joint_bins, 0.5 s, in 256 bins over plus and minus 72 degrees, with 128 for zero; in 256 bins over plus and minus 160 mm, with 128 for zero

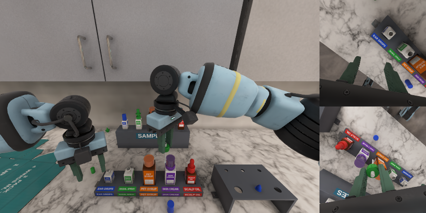R joints 134 13 -84 84 108 -102 -154, 477 -19 237, 0 0 -100, -75 66 0, 25. L joints 138 48 -99 113 -72 92 -86, 445 215 163, 1 0 -100, 49 -87 0, 52. Torso joints 424. Base. Camera 198 -1 473, 94 0 -34, 0 -100 0

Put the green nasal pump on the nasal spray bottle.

128 128 128 128 128 128 128 50 128 128 128 128 128 128 128 120 128 134 165 123
